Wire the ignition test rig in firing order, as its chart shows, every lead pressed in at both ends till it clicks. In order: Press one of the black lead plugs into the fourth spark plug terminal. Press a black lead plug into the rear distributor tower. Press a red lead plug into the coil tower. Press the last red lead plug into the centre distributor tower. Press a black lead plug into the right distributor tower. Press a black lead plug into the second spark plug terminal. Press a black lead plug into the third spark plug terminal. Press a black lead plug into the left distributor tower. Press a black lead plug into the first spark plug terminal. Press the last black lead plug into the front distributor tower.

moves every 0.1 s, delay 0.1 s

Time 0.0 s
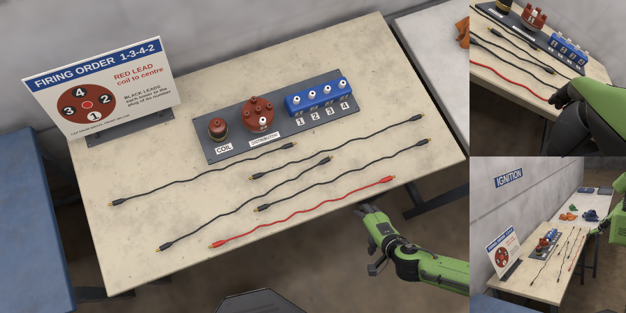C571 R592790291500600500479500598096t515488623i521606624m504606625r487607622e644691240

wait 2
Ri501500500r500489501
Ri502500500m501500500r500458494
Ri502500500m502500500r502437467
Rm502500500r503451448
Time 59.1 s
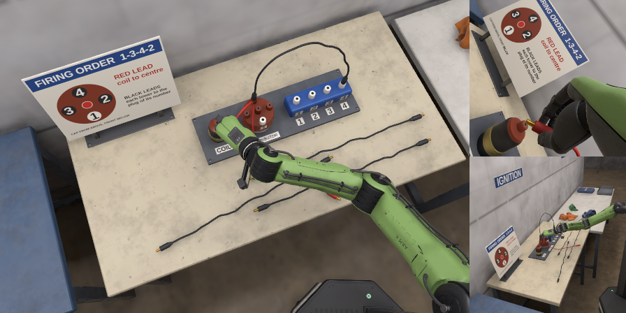C571 R494768362497585553425463555010t514535624i523559626m506560624r490543556e586750310

Rt504523491m499491496
hold
hold
R500499499504496498500
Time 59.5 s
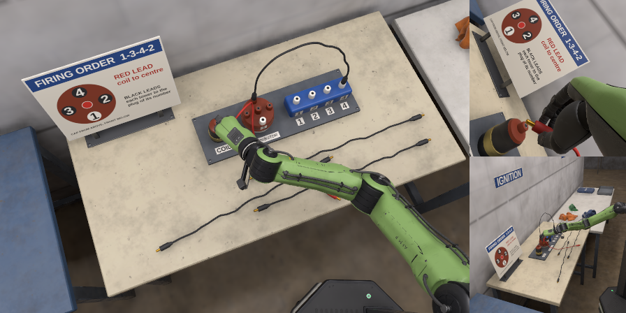C571 R494768362497585553425463555010t514535624i523559626m506560625r490543556e586750310

R501499498508491496500
R501499497511487494500
R501499497512486493500
R500498497514484492500
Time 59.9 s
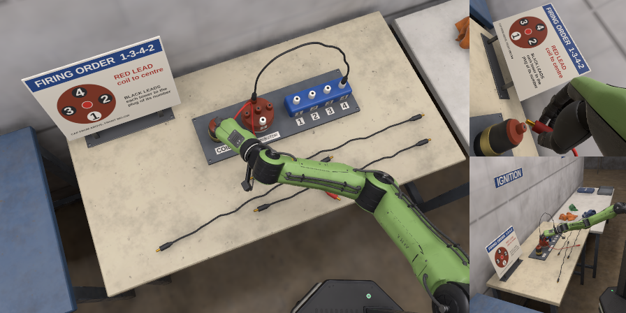C571 R494767361495580560418462543010t514535624i523559626m506560625r490543556e589750311

R501499497516482491500
R501499497518481490500
R502499497519480490500
R501499497519480490500
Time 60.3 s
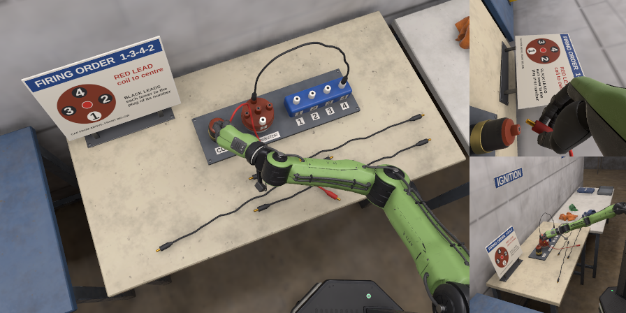C571 R494766361488565575406467514010t514535624i523559626m505560624r490543556e596748314

R501500497519480490500
R501500498519480490500
R501500499520480490500
R501501500520480491500
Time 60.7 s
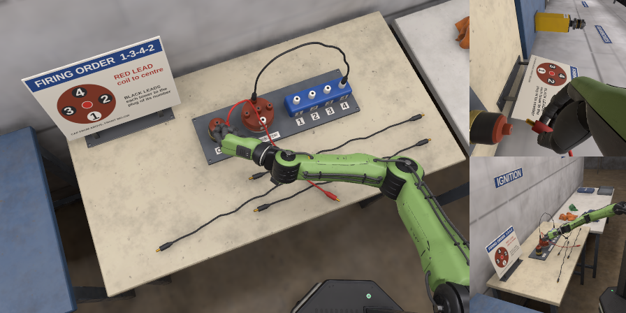C571 R494765360473546585404482479010t515535624i523559626m505560624r490543556e603742318

R501501501519480491500
R501501503519479492500
R500501504519479494500
R498502507517479498500
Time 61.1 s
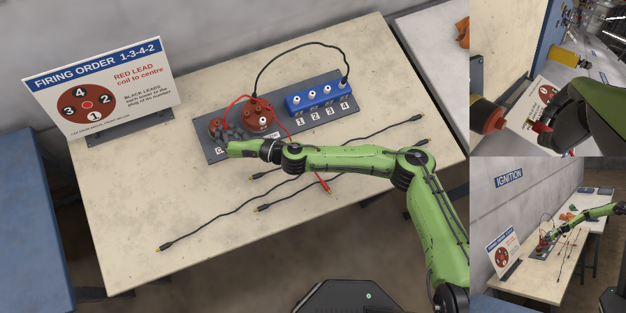C571 R493765361453527584413504451010t515534624i523560626m505560624r490543556e608736322

R497503511514481503500
R493505517508490509500
R489508519501500513500
R487509517495506511500
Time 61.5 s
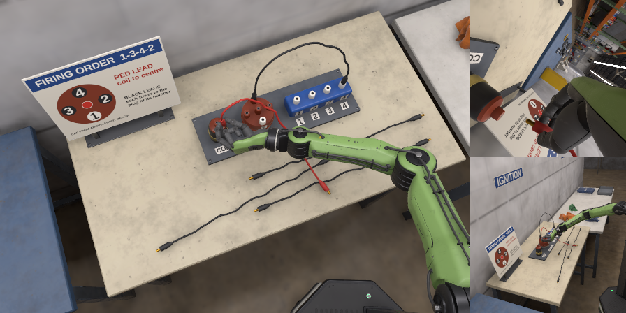C571 R492765365434509574427513433010t515534624i523560626m505560624r490543556e607738321

R489507512494508507500t502524491
R493503507496505503500
hold
hold
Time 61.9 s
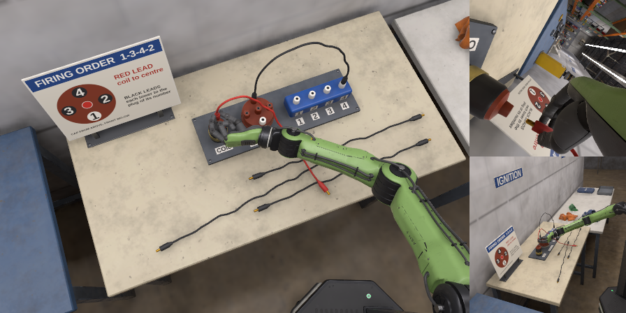C571 R488768371439506579421501439010t514535624i523559626m505560624r490543556e599747315

R500500500500500500500
hold
hold
R497505500500502500500t502523491i499487495
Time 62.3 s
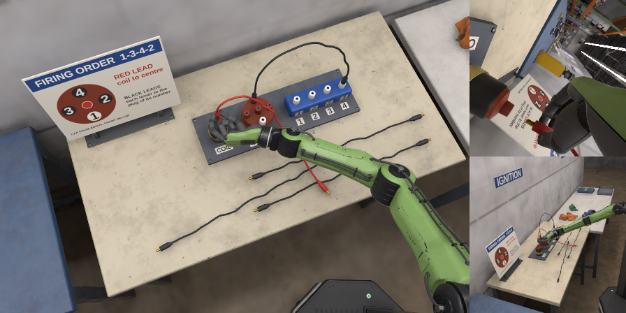C571 R488768371439506579421500439010t514535624i523559626m505560624r490543556e599748315

R494511501500504501500
R494514501t502522491
R497512500501502500500
R500510500
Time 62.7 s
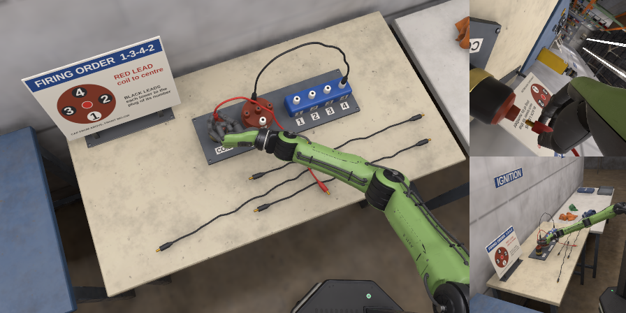C571 R486772372442505581419499442010t514534624i525559626m506560624r490543556e596751312

R501507500t503523491
R501506500t503524490
R500505499t503525490i497487495m500490496
R500505499
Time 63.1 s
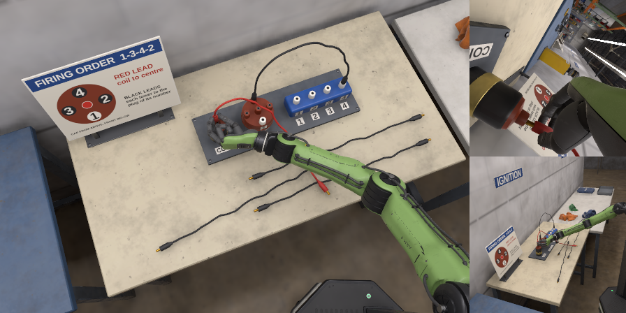C571 R486775372443505582418500443010t514534624i525559626m506560624r490543556e594753310

R500505500m500489495
R500505501t505524490
hold
hold
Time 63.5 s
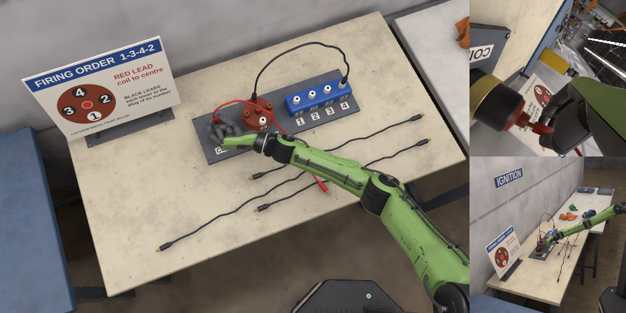C571 R486775371443504582418500443010t512535624i524558625m506561625r490543556e593753310

R501505501t507524491
hold
R501504501
R500503501499501499500
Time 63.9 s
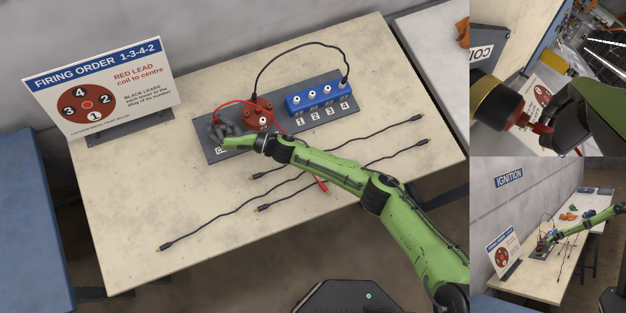C571 R486775371443504582418500443010t512535624i524558625m506561625r490543556e593753310

hold
R501502502
hold
hold
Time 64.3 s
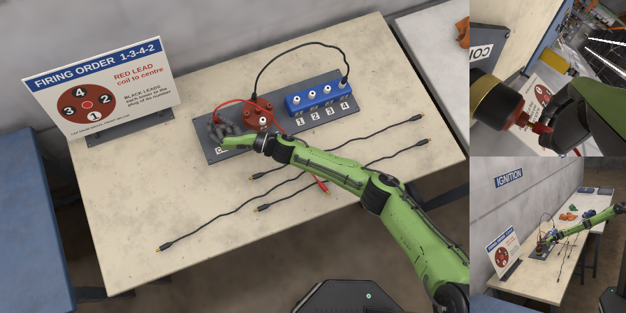C571 R486775372443505582418500443010t513534624i524558625m506561625r490543556e594753310

R501502500
R501501499499500499500t507524491m499490495
hold
R500501499
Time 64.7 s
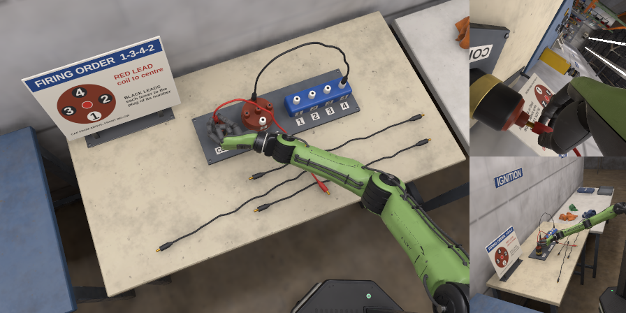C571 R486775371443505582418500443010t514534624i524558625m506560624r490543556e594753310

R498500498
R498502498
Rt506525490
R500503499
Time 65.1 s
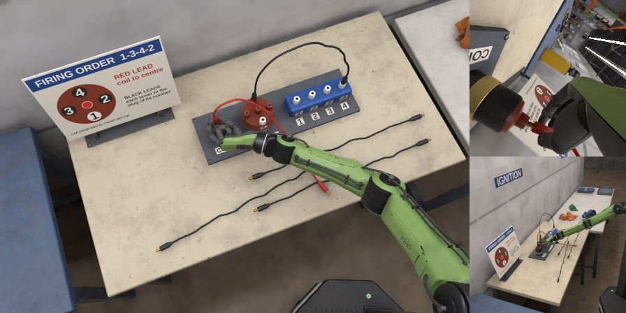C571 R486775371443505582418500443010t514534624i524558625m506560624r490543556e594753310

R500503500
R499503500
R499503500t507526489
R500503500
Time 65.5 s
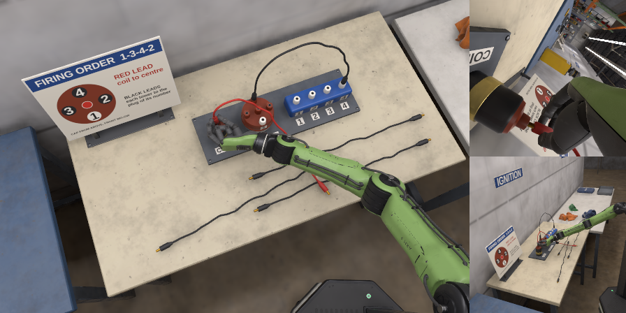C571 R486776371443505582418500443010t513534624i524558625m506560624r490543556e594753310

R500504500500500499500
R500504500
R500504500t508527489i497487495m500489495
R501505500
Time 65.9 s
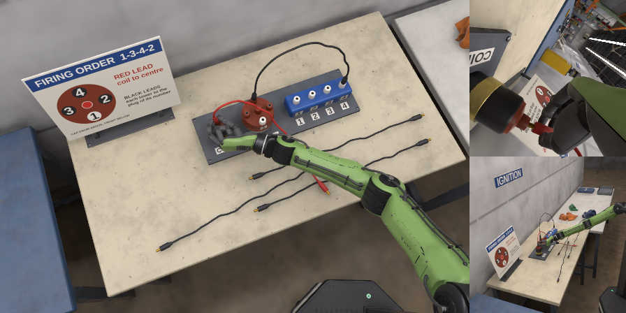C571 R486776371443505582418501443010t513534624i524558625m506561624r490543556e594753310

R501505500500501498500
R501504500
hold
Rt510526489
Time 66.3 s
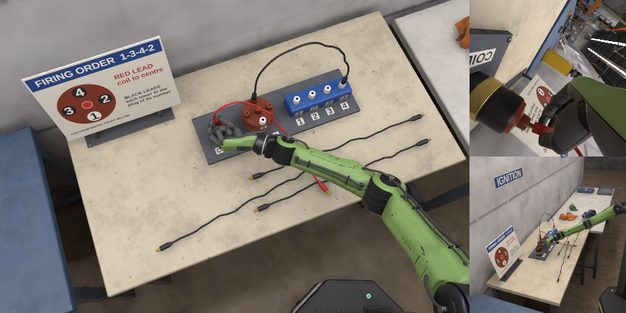C571 R486776370444506582417502444010t513534624i523558625m506561624r490543556e594753310

R500503500
R500502501
hold
R501502500
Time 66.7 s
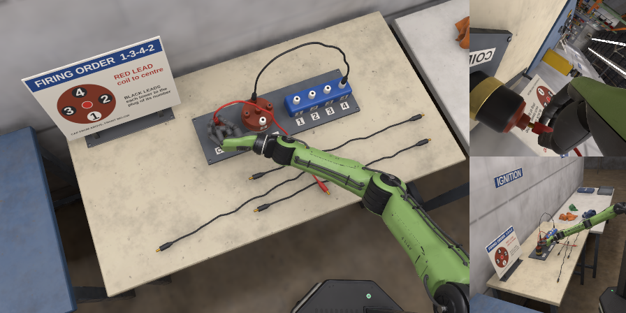C571 R486776371444506583417502444010t514534624i523558625m506560624r490543556e595753310

R500501499
R500502498
R498501498
hold
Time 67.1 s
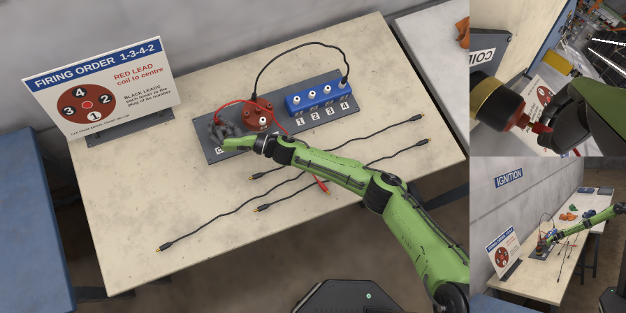C571 R486776371444506583417503444010t515534624i524558626m506560624r490543556e595753310

R498501497
R498500498
hold
hold
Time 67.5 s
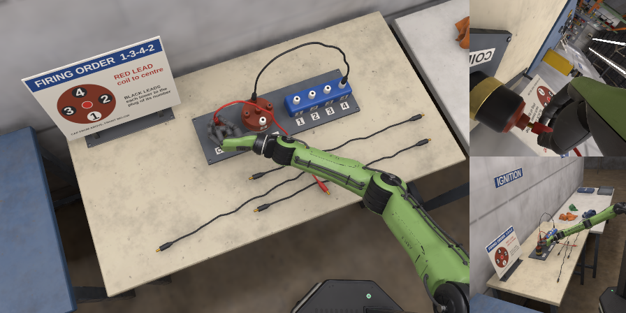C571 R486776371444506583417503444010t515534624i524558625m506560624r490543556e595753310

R499502499
R500503499
hold
R499503499
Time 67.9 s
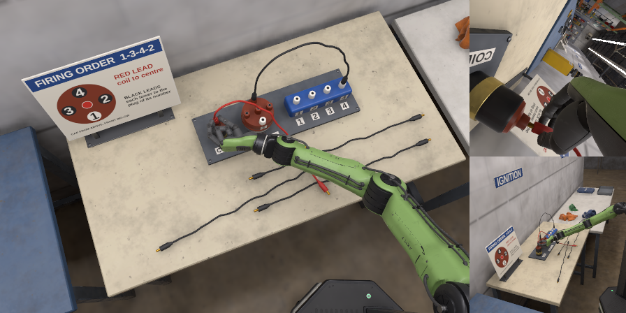C571 R486776370444506583417503444010t514534624i524558625m506560624r490543556e595753310

hold
hold
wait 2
R500502500
R500502501
